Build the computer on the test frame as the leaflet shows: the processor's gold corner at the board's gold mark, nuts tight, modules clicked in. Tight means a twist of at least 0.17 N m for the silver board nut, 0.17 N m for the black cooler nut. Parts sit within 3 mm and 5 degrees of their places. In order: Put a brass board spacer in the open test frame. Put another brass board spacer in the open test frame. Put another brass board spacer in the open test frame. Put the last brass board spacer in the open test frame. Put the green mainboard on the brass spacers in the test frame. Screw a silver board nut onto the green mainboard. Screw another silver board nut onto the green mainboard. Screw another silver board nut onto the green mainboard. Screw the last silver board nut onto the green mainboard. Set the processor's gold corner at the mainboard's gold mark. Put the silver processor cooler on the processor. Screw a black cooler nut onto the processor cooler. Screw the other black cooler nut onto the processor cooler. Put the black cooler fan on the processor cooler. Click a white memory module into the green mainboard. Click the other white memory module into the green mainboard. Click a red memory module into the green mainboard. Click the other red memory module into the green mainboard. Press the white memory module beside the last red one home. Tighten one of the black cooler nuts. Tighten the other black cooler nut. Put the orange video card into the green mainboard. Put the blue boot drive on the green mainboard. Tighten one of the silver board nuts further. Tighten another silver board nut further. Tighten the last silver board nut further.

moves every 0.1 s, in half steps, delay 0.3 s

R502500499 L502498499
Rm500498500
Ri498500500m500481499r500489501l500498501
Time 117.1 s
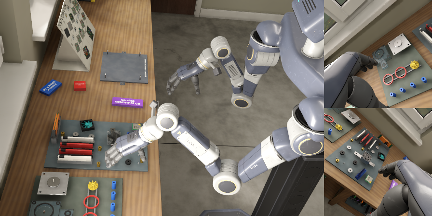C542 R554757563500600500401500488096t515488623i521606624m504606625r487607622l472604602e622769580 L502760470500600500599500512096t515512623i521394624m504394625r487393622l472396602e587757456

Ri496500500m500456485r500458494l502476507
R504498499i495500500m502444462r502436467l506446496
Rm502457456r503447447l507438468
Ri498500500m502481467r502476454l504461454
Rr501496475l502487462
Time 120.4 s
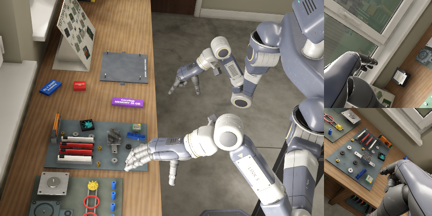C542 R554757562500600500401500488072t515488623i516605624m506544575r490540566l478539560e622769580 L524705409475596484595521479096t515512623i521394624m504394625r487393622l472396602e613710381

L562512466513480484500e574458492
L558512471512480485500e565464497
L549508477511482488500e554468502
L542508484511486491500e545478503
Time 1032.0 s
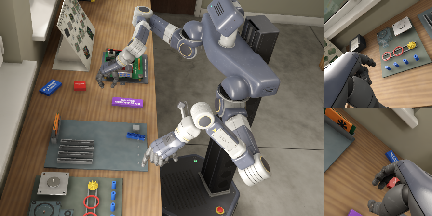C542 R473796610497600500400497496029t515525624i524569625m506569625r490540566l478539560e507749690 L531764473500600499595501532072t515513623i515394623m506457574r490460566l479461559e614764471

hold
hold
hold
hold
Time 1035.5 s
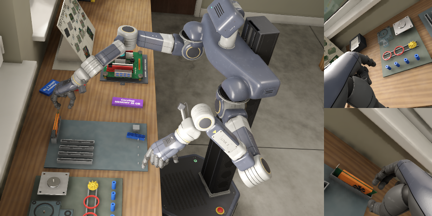C542 R428795563498600500400498496029t515525624i524569625m506569625r490540566l478539560e492750635 L531764472500600499595501532072t515513623i515394623m506457574r490460566l479461559e614764471

R497532499
hold
hold
hold
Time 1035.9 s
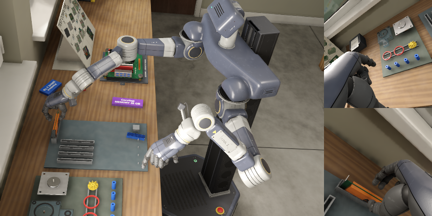C542 R423805558498600500400498496029t515525624i524569625m506569625r490540566l478539560e493754627 L531764472500600499595501532072t515513623i515394623m506457574r490460566l479461559e614764471

hold
hold
hold
hold
hold
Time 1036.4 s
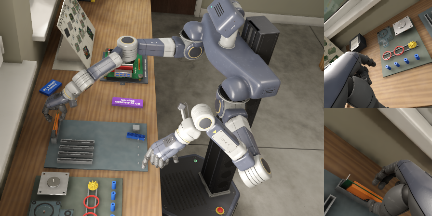C542 R423805558497600500400497496029t515525624i524569625m506569625r490540566l478539560e493754628 L531764472500600499595501532072t515513623i515394623m506457574r490460566l479461559e614764471

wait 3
R501512502
R501524502
R501526502
R501522502
R501512502
hold
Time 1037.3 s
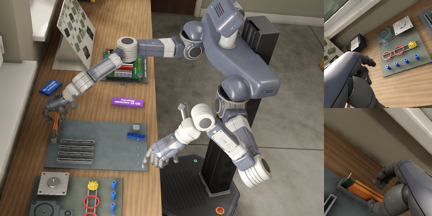C542 R423809558497600500400497496029t515525624i524569625m506569625r490540566l478539560e493756627 L531764472500600499595501532072t515513623i515394623m506457574r490460566l479461559e614764471

hold
hold
hold
Rt500504500i500495500m500495500
hold
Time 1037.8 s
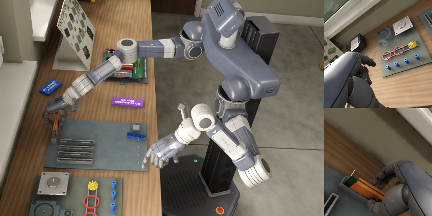C542 R423811558497600500400497496029t515525624i524569625m506569625r490540566l478539560e493757627 L531764472500600499595501532072t515513623i515394623m506457574r490460566l479461559e614764471

Ri500495500
Rt500503500i500495500m500495500
Rt500503500i500495500m500495500
Ri500494500
Rt499503500i500494500m500495500
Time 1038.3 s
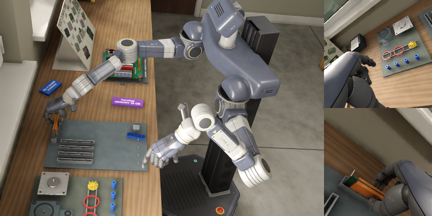C542 R423811558497600500400497496019t516529624i524563626m506563625r490540566l478539560e493757627 L531764472500600499595501532072t515513623i515394623m506457574r490460566l479461559e614764471

Rt499503500i500494500m500495500
Rt500501500i499499499m500495500
Rt500505499i499496499m500498499
Rt501514496i498493497m499495497r500500498l501500498
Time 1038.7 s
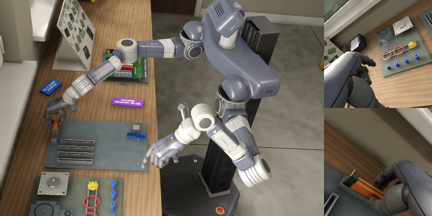C542 R423811558497600500400497496012t515531624i524557626m506558626r490540566l478539560e493757627 L531764472500600499595501532072t515513623i515394623m506457574r490460566l479461559e614764471

Rt502522492i498489496m499492495r500500497
Rt502522492m499491495l501500497
Rt502523492i498488496m500490495r500500497
Rt502522492i497487495r500500497l501500498
Rl500500498
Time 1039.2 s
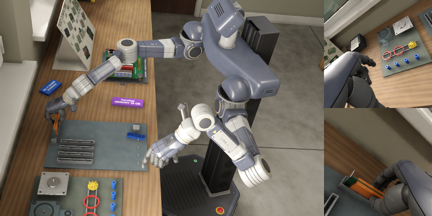C542 R423811558497600500400497496009t515533624i524556626m506557625r490540564l479540558e493757627 L531764472500600499595501532072t515513623i515394623m506457574r490460566l479461559e614764471

Rr500500497l500500498
hold
Rr500501497l500501498
hold
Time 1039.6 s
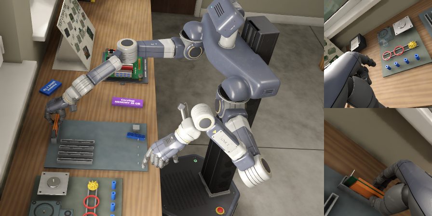C542 R423811558497600500400497496008t515533624i523556626m507557625r490540560l479540555e493757627 L531764472500600499595501532072t515513623i515394623m506457574r490460566l479461559e614764471

hold
Rr500501498l500501498
hold
hold
Rt503522492m498489495r499502499
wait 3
R502470503
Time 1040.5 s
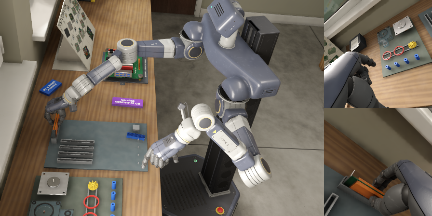C542 R423811558497600500400497496008t515533624i523556626m506557625r490542556l478541551e493757627 L531764472500600499595501532072t515513623i515394623m506457574r490460566l479461559e614764471

R503438505500498500500
R507412507500492500500e497456514 Le497498499
R514404514500486500500e497452531
R533412531500480500500e493462558
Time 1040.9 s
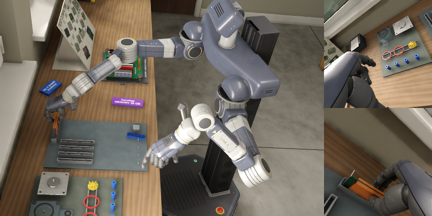C542 R423805558497600500400497495008t515533624i523556626m506557625r490543556l478541551e493755628 L531764472500600499595500532072t515513623i515394623m506457574r490460566l479461559e614764471

R551430548500478500500e494470581
R564452560501478497500e500484597
R573468566501478497500e506494602
R576482567499476498500e513496602
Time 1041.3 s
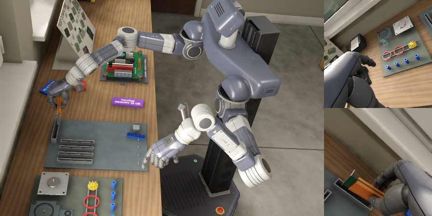C542 R430786564497600500402497482008t515533624i523556626m506556625r490543556l478541551e491746641 L531765472500600499595501532072t515513623i515394623m506457574r490460566l479461559e614764471

R579494568501476497500
R580498569501478497500
R580500569501478497500
R577500569501476497500e537514588
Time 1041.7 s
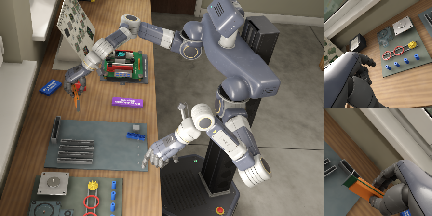C542 R446782578497600500407498464008t515533624i523556626m506556625r490543556l478541551e494745663 L531764472500600499595501532072t515513623i515394623m506457574r490460566l479461559e614764471

R577500569501476497500e543512582
R579500568501478497500t502522492i498488495m500490495e548518579
R577502564501478497500e553520575
R564510556501480497500
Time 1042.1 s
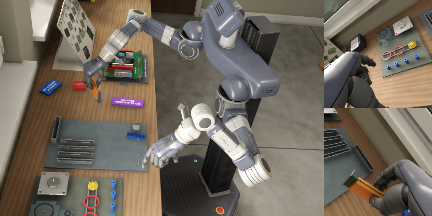C542 R463782594498600500414499449008t515533624i523556626m506556625r490543556l478541551e502748683 L531764472500600499595501532072t515513623i515394623m506457574r490460566l479461559e614764471

R548518543501484497500
R526514521499490498500
R509504506
hold
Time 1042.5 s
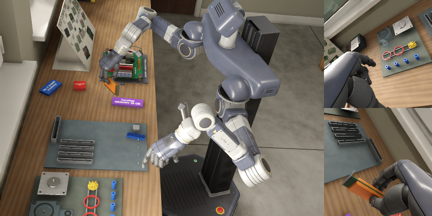C542 R477784606499600501423500437008t515533624i524556626m507557625r490543556l478541551e513753697 L531764472500600499595501532072t515513623i515394623m506457574r490460566l479461559e614764471

hold
hold
hold
hold
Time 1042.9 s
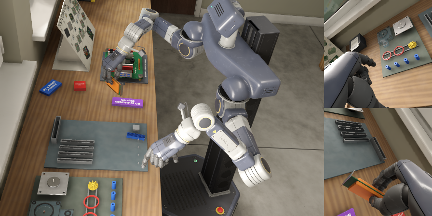C542 R478785606500600500424500435008t515533624i524556626m507557625r490543556l478541551e514754698 L531764472500600499595501532072t515513623i515394623m506457574r490460566l479461559e614764471

B500499494
B500498482
B500497469
B500495458
B500494448
B500493439
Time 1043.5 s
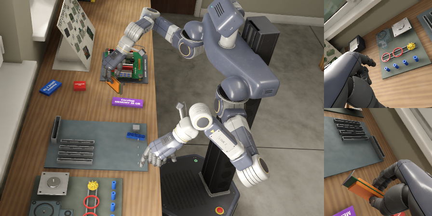C542 R479785611500600500421500438008t515533624i524556626m507557625r490543556l478541551e519754703 L526764475500600499596501528072t515513623i515394623m506457574r490460566l479461559e607764471

B500493433
B500492429
B500492427
B500492427
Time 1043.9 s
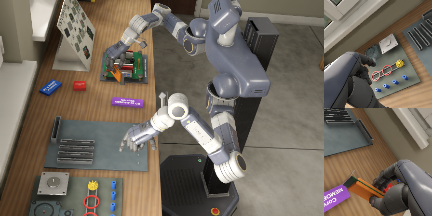C542 R481785635500600500412500453008t515533624i524556626m507557625r490543556l478541551e539754719 L505764493500600500599501512072t515513623i515394623m506457574r490460566l479461559e583764476

B499492429
B499493433
B500494440
B500495449
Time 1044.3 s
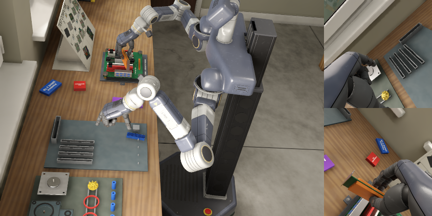C542 R491785665500600500404500474008t515533624i524556626m507557625r490543556l478541551e566754734 L482764521500600499599500489072t515513623i515394623m506457574r490460566l479461559e554764487

B500495459
B500496470
B500498483
hold
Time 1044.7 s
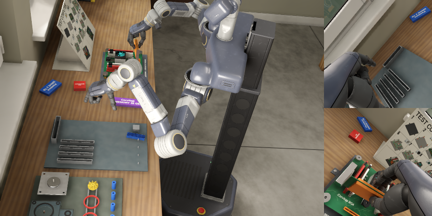C542 R504785686500600500400500491008t515533624i524556626m507557625r490543556l478541551e588754740 L470764546499600499596500472072t515513623i515394623m506457574r490460566l479461559e536764498

hold
hold
hold
hold
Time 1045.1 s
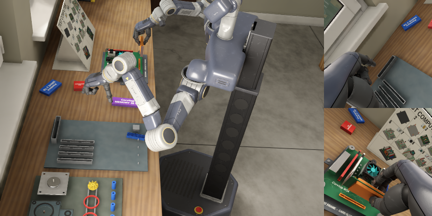C542 R508785691500600500400500495008t515533624i524556626m507557625r490543556l478541551e592754741 L467764552499600499595500467072t515513623i515394623m506457574r490460566l479461559e533764501

hold
Ri498489496
hold
hold
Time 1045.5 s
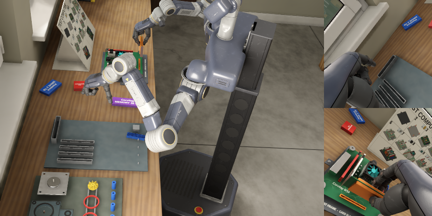C542 R507785690500600500400500495008t515533624i524556626m507557625r490543556l478541551e592754741 L467764552499600500595501468072t515513623i515394623m506457574r490460566l479461559e533764501

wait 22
R503474501
R503454501
R502462499
R503486501
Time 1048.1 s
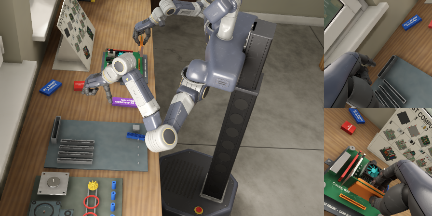C542 R507783691500600500400500495008t515533624i524556626m507557625r490543556l478541551e592753741 L467764552499600500595501468072t515513623i515394623m506457574r490460566l479461559e533764501

R504528502
R505566504e516536502
R503578505e516538499
R502574503
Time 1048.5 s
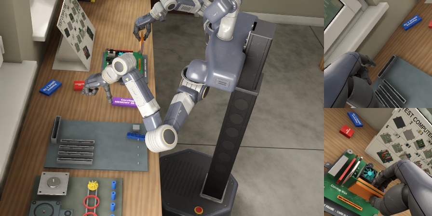C542 R508781691500600500400500495008t515533624i524556626m507557625r490543556l478541551e591753741 L467764552499600500595501468072t515513623i515394623m506457574r490460566l479461559e533764501

R503562501t503523491
R504546499
R503522501
hold
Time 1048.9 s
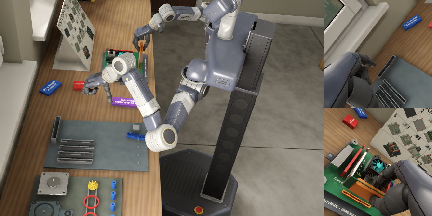C542 R508798691500600500400500495008t515533624i524556626m507557625r490543556l478541551e595762741 L467764552499600500595500468072t515513623i515394623m506457574r490460566l479461559e533764501

hold
R502498499
hold
hold
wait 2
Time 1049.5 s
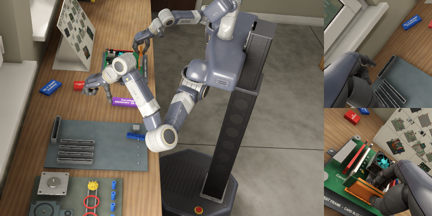C542 R508801691500600500400500495008t515533624i524556626m507557625r490543556l478541551e595764741 L467764552499600500595501468072t515513623i515394623m506457574r490460566l479461559e533764501

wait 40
R502502499498502501500
R499506498
R499510498498500501500
R499510498498500501500
R500508500
R502508499
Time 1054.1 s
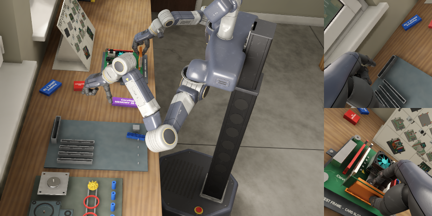C542 R507802691499600499400499496008t515533624i524556626m507557625r490543556l478541551e595765740 L467764552499600500595501468072t515513623i515394623m506457574r490460566l479461559e533764501

hold
hold
hold
hold
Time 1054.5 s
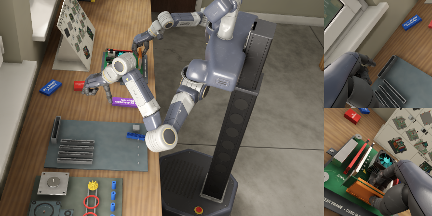C542 R507804691499600499400499496008t515533624i524556626m507557625r490543556l478541551e596767740 L467764552499600500595501468072t515513623i515394623m506457574r490460566l479461559e533764501

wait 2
Rt504522492
R503500501
R503504501
R503506501
R502508499e501500502
R502510499e501500502
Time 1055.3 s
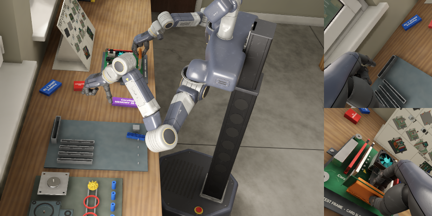C542 R507804691499600499400499496008t516533624i524557626m507557625r490543556l478541551e596767740 L467764552499600500595501468072t515513623i515394623m506457574r490460566l479461559e533764501

R502512499
R503516498500500500500
R503518498
R503522498
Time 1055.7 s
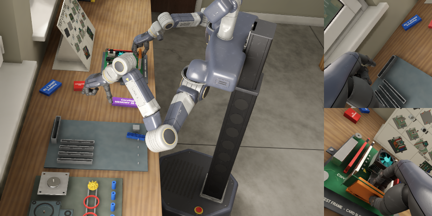C542 R507805691498600499400498496008t516533624i524556626m507557625r490543556l478541551e596767740 L467764552499600500595501468072t515513623i515394623m506457574r490460566l479461559e533764501

R503524498t502521492i497487495
R503524501
R503524501
hold
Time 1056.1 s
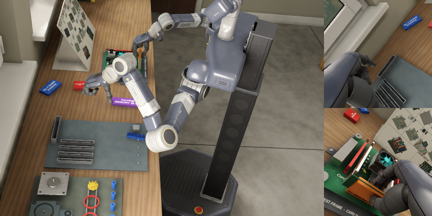C542 R507806691497600499400497496008t516533624i524556626m507557625r490543556l478541551e596768740 L468764552499600500595501468072t515513623i515394623m506457574r490460566l479461559e533764501

hold
hold
hold
hold
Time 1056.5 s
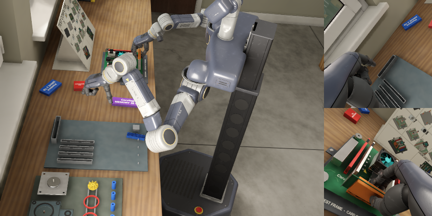C542 R506806691497600499400497496008t515534623i524556626m507557625r490543556l478541551e596768740 L467764552499600500595501468072t515513623i515394623m506457574r490460566l479461559e532764501

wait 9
Rt502523492i497486495m499489495
Rt504533485i495481492m498484492
R507522500t504534484i495480491m498483491
R507524503
R506528506
R507532500
R506530498
